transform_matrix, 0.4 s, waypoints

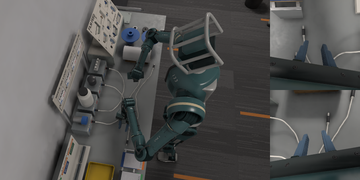R 370 -187 96, 13 -48 -87, -97 -24 -2, 35. L 377 214 101, 12 44 -89, 96 -28 -1, 35. Base. Camera 212 713 1532, 8 -48 -87, -99 -16 0
right matrix: 0.205 -0.969 0.134 0.370 -0.843 -0.245 -0.478 -0.187 0.496 -0.015 -0.868 0.096; gripper: 0.035
left matrix: 0.253 0.961 0.116 0.377 0.853 -0.278 0.441 0.214 0.456 -0.012 -0.890 0.101; gripper: 0.035
base: 0.000 0.000 0.000

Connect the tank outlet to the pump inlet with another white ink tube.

right matrix: -0.025 -1.000 -0.017 0.336 -0.855 0.030 -0.518 -0.217 0.518 0.001 -0.855 0.063
left matrix: 0.023 1.000 -0.015 0.346 0.884 -0.013 0.467 0.236 0.467 -0.024 -0.884 0.067
